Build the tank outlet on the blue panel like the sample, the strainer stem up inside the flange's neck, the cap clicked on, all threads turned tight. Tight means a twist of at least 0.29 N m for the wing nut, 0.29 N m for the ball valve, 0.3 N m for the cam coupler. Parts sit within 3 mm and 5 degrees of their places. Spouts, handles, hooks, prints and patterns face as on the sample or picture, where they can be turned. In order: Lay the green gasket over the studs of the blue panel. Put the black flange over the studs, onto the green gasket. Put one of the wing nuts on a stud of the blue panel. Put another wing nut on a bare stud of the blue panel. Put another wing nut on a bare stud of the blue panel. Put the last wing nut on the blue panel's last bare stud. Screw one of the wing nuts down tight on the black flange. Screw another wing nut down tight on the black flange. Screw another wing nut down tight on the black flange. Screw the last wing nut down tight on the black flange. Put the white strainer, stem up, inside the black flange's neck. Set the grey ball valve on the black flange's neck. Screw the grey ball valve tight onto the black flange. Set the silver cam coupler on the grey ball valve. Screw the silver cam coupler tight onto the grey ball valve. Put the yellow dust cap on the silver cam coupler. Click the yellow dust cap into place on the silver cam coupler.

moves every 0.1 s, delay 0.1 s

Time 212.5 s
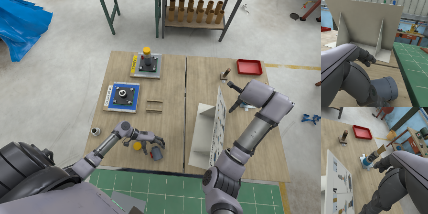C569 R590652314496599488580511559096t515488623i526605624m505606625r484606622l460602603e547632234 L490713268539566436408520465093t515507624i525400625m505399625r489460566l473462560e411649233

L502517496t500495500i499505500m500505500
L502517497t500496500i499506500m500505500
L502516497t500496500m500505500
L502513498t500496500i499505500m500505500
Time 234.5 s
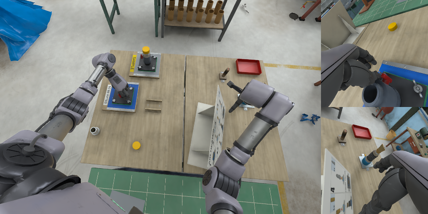C569 R590652314496599487580511559096t515488623i526605624m505606625r484606622l460602603e546632234 L437702353502600498428502569029t521449622i525406625m505406625r489460566l473463559e412631299

L504501489
L514502478
L520503473t496560490
L518497480t498546488
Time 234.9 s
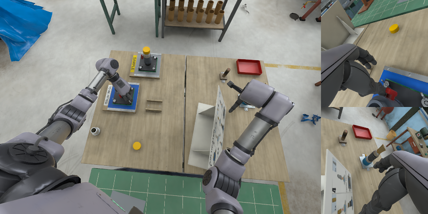C569 R590652314496599487580511559096t515488623i526605624m505606625r484606622l460602603e546632234 L444702346500600500428500570067t516488627i525406625m505406625r489460566l473463559e409635292

L512485491
L497481499t501518492
L480487500t499511495
L468496502t499492502
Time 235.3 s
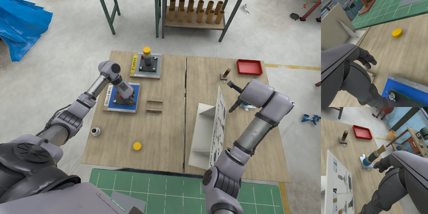C569 R590652315496599488580511559096t515488623i526605624m505606625r484606622l460602603e547632234 L446697341500600500429500570096t516522618i525406625m505406625r489460566l473463559e406637287

L464502511t499481506
L474508515t499480505
L491515509t500487503
L506516499
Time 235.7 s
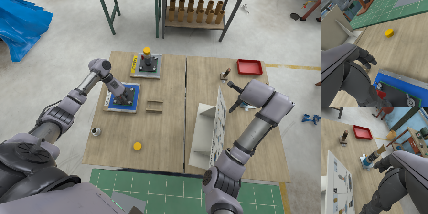C569 R590652315496599488580511559096t515488623i526605624m505606625r484606622l460602603e547632234 L435699345500600500428500570084t515505623i525406625m505406625r489460566l473463559e399632289

L513510493
L515504493
L515501494
L515500496
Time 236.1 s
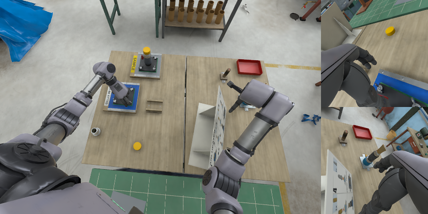C569 R590652314496599488580511559096t515488623i526605624m505606625r484606622l460602603e547632234 L440702342500600500429500570080t515501624i525406625m505406625r489460566l473463559e403635288

L515500498t499498501
L519500501t497495501
L522500504t495492501
L525499513t494490501
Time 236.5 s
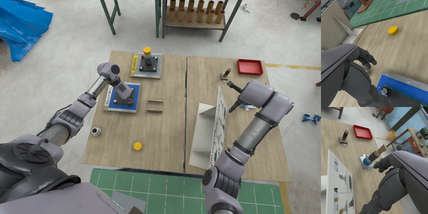C569 R590652314496599488580511559096t515488623i526605624m505606625r484606622l460602603e547632234 L445702342499600500428500569087t520507623i525406625m505406625r489460566l473463559e407637287

L525500523t494490501
L516499530t496494501
L504499535
L490499533t498500500
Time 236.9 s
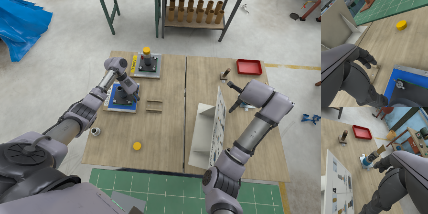C569 R590652314496599488580511559096t515488623i526605624m505606625r484606622l460602603e546632234 L453702351500600499428501570075t513496625i525406625m505406625r489460566l473463559e419636294

L478499528t499502499
L469500517t500504499
L464499506t501505499
L466500491t502505500
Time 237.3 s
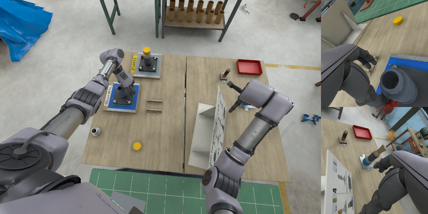C569 R590652315496599488580511559096t515488623i526605624m505606625r484606622l460602603e546632234 L444702361501600500429501570075t512496625i525406625m505406625r489460566l473463559e426627306

L470501478t502505500
L481501470t503505500
L493500465
L508500464
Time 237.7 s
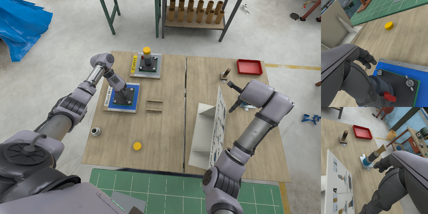C569 R590652314496599488580511559096t515488623i526605624m505606625r484606622l460602603e547632234 L433702353500600500429500570081t513502624i525406625m505406625r489460566l473463559e411630298

L521500469t503500500
L531500479
L535500493t502498500
L534500507t501496500
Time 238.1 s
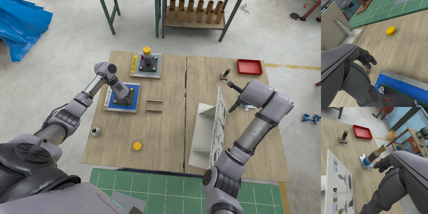C569 R590652314496599488580511559096t515488623i526605624m505606625r484606622l460602603e547632234 L442702342500600500429500570084t516505624i525406625m505406625r489460566l473463559e404635287

L530500519t500496500
L520499528t499496500
L509499535t498497500
L495499535t497498500
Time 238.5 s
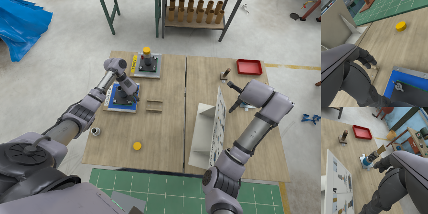C569 R590652314496599488580511559096t515488623i526605624m505606625r484606622l460602603e546632234 L452702350500600500428500570080t518500624i525406625m505406625r489460566l473463559e417637293

L483499532t496499500
L472499521
L465499509t498502500
L465500495
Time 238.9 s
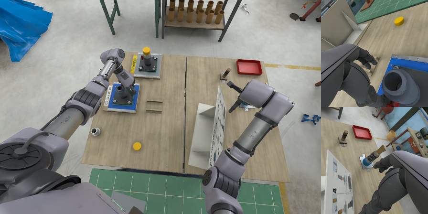C569 R590652315496599488580511559096t515488623i526605624m505606625r484606622l460602603e546632234 L445701361500600500429501570077t514497624i525406625m505406625r489460566l473463559e426628305

L467501483t500504500
L477501473t501504500
L489500466
L503500464t503502500
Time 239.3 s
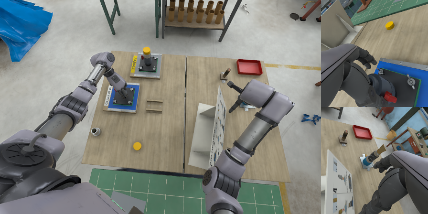C569 R590652314496599488580511559096t515488623i526605624m505606625r484606622l460602603e547632234 L434701354500600500429500570080t513501624i525406625m505406625r489460566l473463559e412630299

L516500466
L527500476t503499501
L534500487
L535500502t502497501
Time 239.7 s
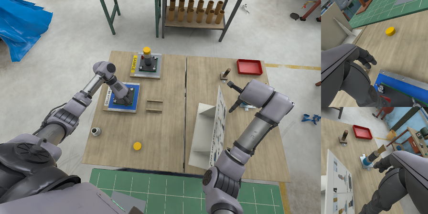C569 R590652314496599487580511559096t515488623i526605624m505606625r484606622l460602603e547632234 L441701342500600500429500570084t515504624i525406625m505406625r489460566l473463559e403634288

L533500514t501495501
L524499526t500495500
L514499534t498496500
L503499532t497498500
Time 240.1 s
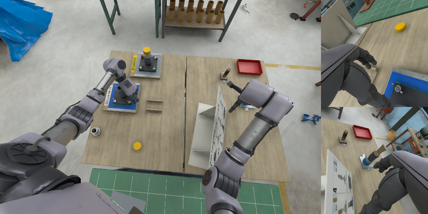C569 R590652314496599488580511559096t515488623i526605624m505606625r484606622l460602603e546632234 L452701349500600500428500570079t518500625i525406625m505406625r489460566l473463559e416637292

L495499526
L494499514t498501500
L499497502t498502499
L503486495
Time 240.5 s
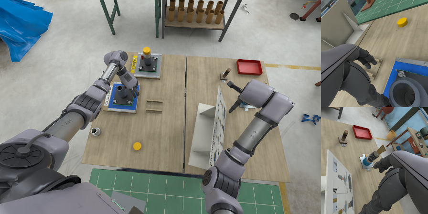C569 R590652314496599488580511559096t515488623i526605624m505606625r484606622l460602603e547632234 L452701358500600500428501570077t515498625i525406625m505406625r489460566l473463559e425631302

L502469494t500502499
L501469497
L500483499t501501500
hold
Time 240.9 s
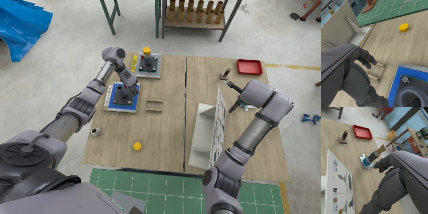C569 R590652314496599488580511559096t515488623i526605624m505606625r484606622l460602603e547632234 L452691356500600500429500570080t515500624i525406625m505406625r489460566l473463559e419632299

hold
Lt500498500
L497500501500496500500t500494500i500504500m500504500
L493499502500492500500t500494500i500505500m500505500
L487499503500486500500t500494500i500505500m500505500
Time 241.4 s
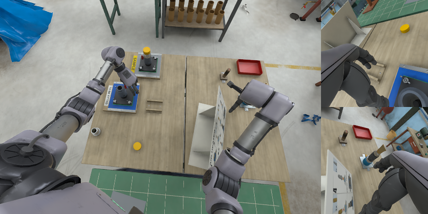C569 R590652314496599488580511559096t515488623i526605624m505606625r484606622l460602603e547632234 L452690356500600500427500569077t515499624i525407625m505407625r489460566l473463559e418632299

L484498504501483500500i500505500m500505500
L482499503501481500500t500488500i500505500m500505499r500500499l500500499
L482499503500481500500t500499500i500501500m500501500r500500501l500500501
L483500503500481499500i500501500m500501500r500500501
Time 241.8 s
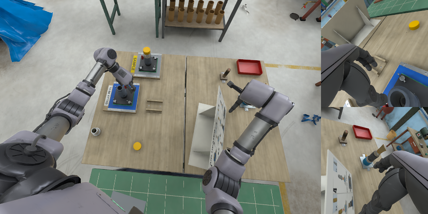C569 R590652314496599488580511559096t515488623i526605624m505606625r484606622l460602603e547632234 L446690357500600501414499551063t515491624i524413625m505413625r489460566l473463559e407631296

L483500503500481499500m500499500r500500501l500500501
L483501503500481499500
L483501504500481500500
L486501503500485500500
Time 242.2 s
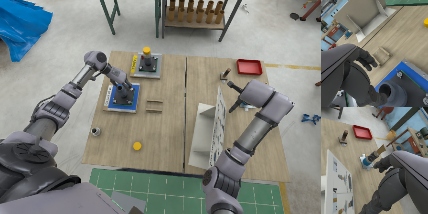C569 R590652314496599488580511559096t515488623i526605624m505606625r484606622l460602603e547632234 L439690359500600500403500525063t515492624i524414625m505414625r489460567l473463560e395627292

L490501502500489499500
L495501501500494499500
hold
hold
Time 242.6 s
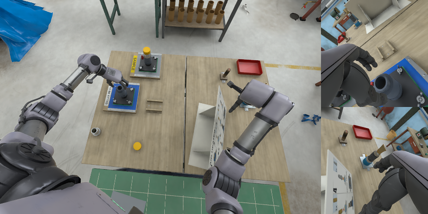C569 R590652314496599488580511559096t515488623i526605624m505606625r484606622l460602603e547632234 L435690360500600500400501509064t515492624i524414625m505413625r489460567l473463560e388624290

hold
L500504500t500497500i500502500m500502500
L500508500501500501500t500494500i500505500m500505500
L500511500
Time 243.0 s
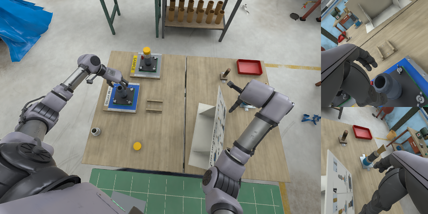C569 R590652314496599488580511559096t515488623i526605624m505606625r484606622l460602603e547632234 L434691360500600500400500509061t515491624i524415625m505414625r489460567l473463560e388624290

L500511500t500495500i500505500m500505500
L500509500t500496500i500505500m500505500
L500506500t500496500i500505500m500505500
Lt500496500i500505500m500505500
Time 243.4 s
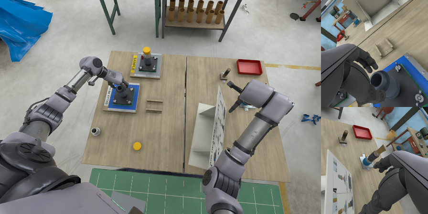C569 R590652314496599488580511559096t515488623i526605624m505606625r484606622l460602603e547632234 L434695360500600501400500509049t515485624i523422625m505421625r489460567l473463560e391626289

Lt500496500i500505500m500505500
Li500505500m500505500
Lt500497500i500505500m500505500
Lt500497500i500505500m500504500
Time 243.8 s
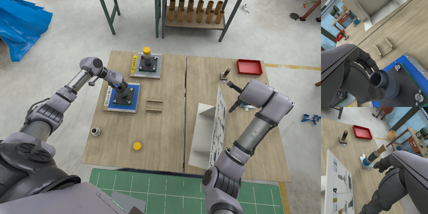C569 R590652314496599488580511559096t515488623i526605624m505606625r484606622l460602603e547632234 L434696360500600501400500509038t515481624i523428625m505427625r489460567l473463560e391627289

Lt500496500i500501500m500505500
Lt499500500i500501500m500501500
Lt501484497i499509498m500507498r500500498l500500498
Lt503468490i499517495m500515494r500500497
Li499517495l500500497
L500500500500499500500t503468489i499518495m500517494r500500497
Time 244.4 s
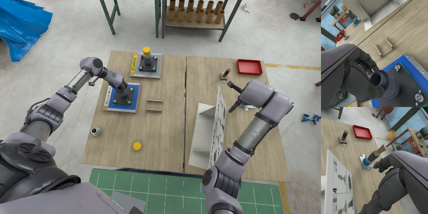C569 R590652314496599488580511559096t515488623i526605624m505606625r484606622l460602603e547632234 L434696360500600501400500509033t515477624i523430625m505430625r489460565l473462558e391627289

L500499500500493500500r500500497l500500498
L500499500500486500500t504467489i498519495l500500498
L500498501500482500500r500500497l500500498
L500498501500481500500t505465487i498519494m500518493l500500498
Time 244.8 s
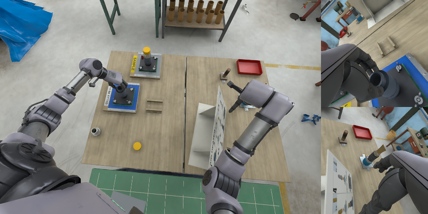C569 R590652314496599488580511559096t515488623i526605624m505606625r484606622l460602603e547632234 L434696360500600500400500499032t514477624i522431625m505430625r489460561l473462556e389626288

L500498501500481500500t506461484i498522493m500520492r500499497l500499498
L500497501500480500500t507457481i498524491m500522490r500499497l500499498
L500498501501469500500t507457480l500499498
L500498501501458500500m500523490r500499498l500499498
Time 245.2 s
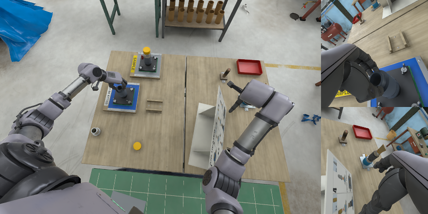C569 R590652314496599488580511559096t515488623i526605624m505606625r484606622l460602603e547632234 L434696360499600500404499472031t514477624i522431626m505430625r488459558l473462553e383625283

L500497500501451500500m500522490
L501497501500450500500
L500498501501448500500
L500498501501447500500
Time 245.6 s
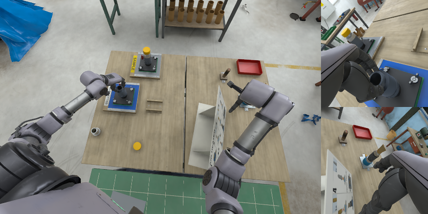C569 R590652314496599488580511559096t515488623i526605624m505606625r484606622l460602603e547632234 L435695360499600499440499420031t515476624i522430626m505430625r488458556l472461551e383631271

L500496501501457500500
L500495501
L499495501500494501500
hold
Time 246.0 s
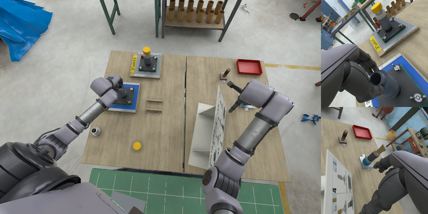C569 R590652314496599488580511559096t515488623i526605624m505606625r484606622l460602603e546632234 L435695360500600500491500400031t514476624i523430626m505430625r488458556l472461551e393640264

hold
hold
L500496501500481500500
L499496501500461500500
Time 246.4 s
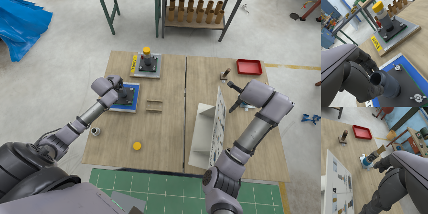C569 R590652314496599488580511559096t515488623i526605624m505606625r484606622l460602603e546632234 L435695360500600500492500400031t515476624i523430626m505430625r488458556l472461551e394640264

L500496501500451501500
L499495501500449501500
L499496501499449501500
L499496501499453501500
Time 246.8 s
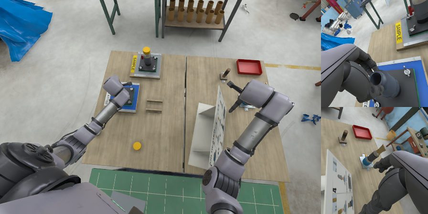C569 R590652314496599488580511559096t515488623i526605624m505606625r484606622l460602603e546632234 L435695360501600500550500413031t515476624i523430626m505430625r488458556l472461551e411648264

L499495501499470501500
L499495500500488501500
hold
hold
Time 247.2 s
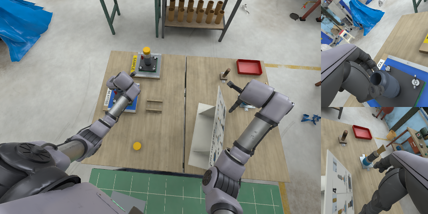C569 R590652314496599488580511559096t515488623i526605624m505606625r484606622l460602603e546632234 L435695360500600500583499444031t516476624i523430626m505430625r488458556l472461551e423649270

L499496500499480500500
L499496500500463500500
L499496501500470500500
L499498499499487500500
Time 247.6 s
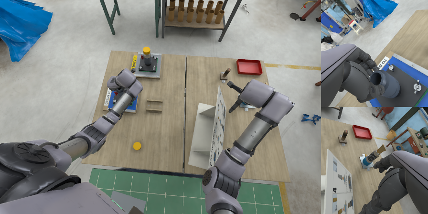C569 R590652314496599488580511559096t515488623i526605624m505606625r484606622l460602603e546632234 L435695360500600500594500466031t516476624i523430626m505430625r488458556l472461551e429648275

hold
hold
L501499501500510500500
L501499500500521500500
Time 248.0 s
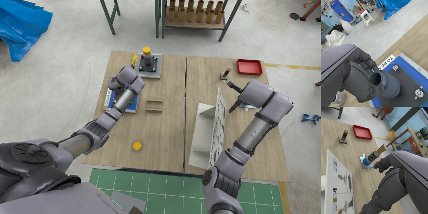C569 R590652314496599488580511559096t515488623i526605624m505606625r484606622l460602603e547632234 L434694360500600499597499477031t516476624i523430625m505430625r488458556l472461551e430647277

L500499499500526501500
L499499500500527500500
L500499501500536500500
L500499500500546500500
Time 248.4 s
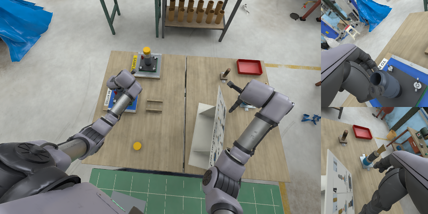C569 R590652314496599488580511559096t515488623i526605624m505606625r484606622l460602603e547632234 L435694360500600499585500447031t516476624i523430625m505430625r488458556l472461551e424648271

L500499498500551500500
L500499499500552500500t504458481i498525491r500499500l500499499
L500499500500551499500
L500499500500553499500
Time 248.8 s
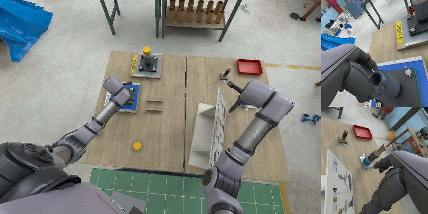C569 R590652314496599488580511559096t515488623i526605624m505606625r484606622l460602603e547632234 L435694360499600499533500406031t516476624i523430625m505430625r488458556l472461551e406646264

L500499500500553499500
L500499500500549499500
L500499500500531499500
L500500500
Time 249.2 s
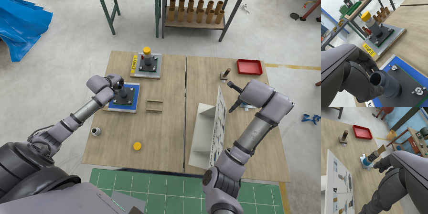C569 R590652314496599488580511559096t515488623i526605624m505606625r484606622l460602603e547632234 L435694360499600500462499407031t515476624i522430625m505430625r488457556l472460550e387635267

L500503500
L500505500
L500504500
L500503500
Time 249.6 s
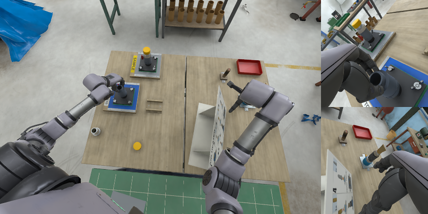C569 R590652314496599488580511559096t515488623i526605624m505606625r484606622l460602603e547632234 L435695360499600500452500412031t515476624i522430625m505430625r488457556l472460550e384633268

hold
L500502500500503500500
L500502500500519500500
L499502500499537500500
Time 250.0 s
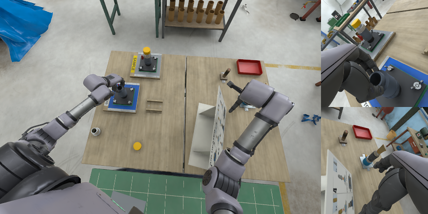C569 R590652314496599488580511559096t515488623i526605624m505606625r484606622l460602603e547632234 L435696360499600500451500413031t514477624i522431625m505430625r488457556l472460550e385633268

L499502500499534500500
L499501500500517500500
hold
hold
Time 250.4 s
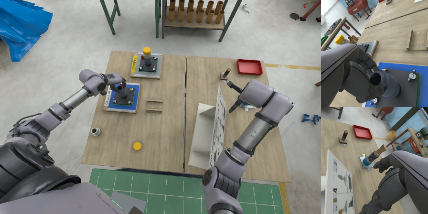C569 R590652314496599488580511559096t515488623i526605624m505606625r484606622l460602603e547632234 L435696360499600500422500437031t515477624i522431625m505431625r488457556l472460550e381627275

Lt505460485i498522493m500520492
Lt502481495i499510498m500509497
Lt500501500i500499500m500501500
Lm500499500
Li500499500
Lt500499500m500499500
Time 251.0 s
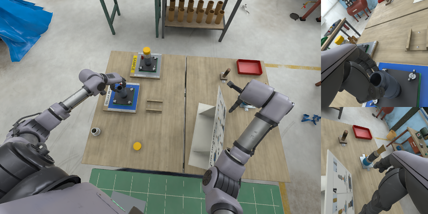C569 R590652314496599488580511559096t515488623i526605624m505606625r484606622l460602603e547632234 L435696360499600500422500438036t515480624i523429625m505429625r488457556l472460550e381627275

Lt500501500i500498500m500498500
Lt500505500i501495500m500494500r500501501l500501501
Lt500509500i501490500m500490500r500501505l500501504
Lt500509500i501486500m500489500r500503507l501502507
Lt500508500i501489500m500487500r500502507
Lt500508500i501490500m500489500r500501505l500501504
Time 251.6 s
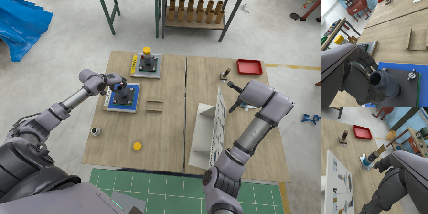C569 R590652314496599488580511559096t515488623i526605624m505606625r484606622l460602603e547632234 L434696360499600500422500438053t515487624i524419626m505419625r488459560l473461554e381627275

Lt500509500i501491500m500490500r500500503l500500503
Lt500509500i501492500m500491500l500500502
Lm500495500r500500501
Li500499500m500499500
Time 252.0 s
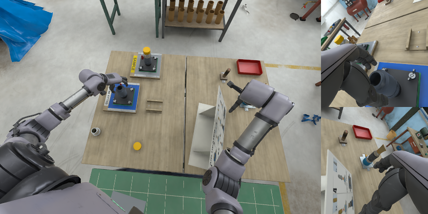C569 R590652314496599488580511559096t515488623i526605624m505606625r484606622l460602603e547632234 L434696360499600500422500438076t515497624i525407626m505406625r489460565l473462559e381627275

hold
L500499500
Lm500501500
L498500509
L494501521
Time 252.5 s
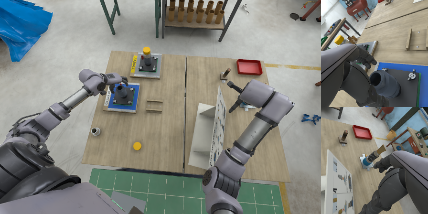C569 R590652314496599488580511559096t515488623i526605624m505606625r484606622l460602603e547632234 L435696360499600500422500438080t515500624i525406626m505405625r489460566l473462559e381627275

L495500530
L500500530
L506506524
L509512514
